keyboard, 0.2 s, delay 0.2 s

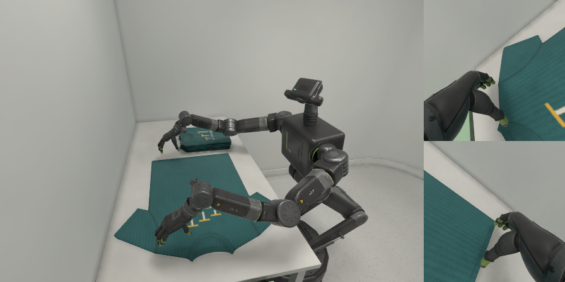R -251 695 1142, 0 100 0, -98 0 -19, 88, tips 15 -5 124, 21 97 125, 4 100 125, -12 98 122, -28 100 104. L -134 705 549, 0 100 0, 98 0 19, 88, tips 15 5 124, 21 -97 125, 4 -99 125, -12 -98 122, -28 -100 104. Base. Camera 784, 0 48 88, 100 0 0

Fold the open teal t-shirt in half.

R> a3 f13 w1 x17 thumb 0 6 0 index 0 -2 0 middle 0 -3 0 ring 0 -3 0 little 1 -5 2 L> a2 f11 x17 thumb 0 -6 0 index 0 2 0 middle 0 3 0 ring 0 3 0 little 1 5 2
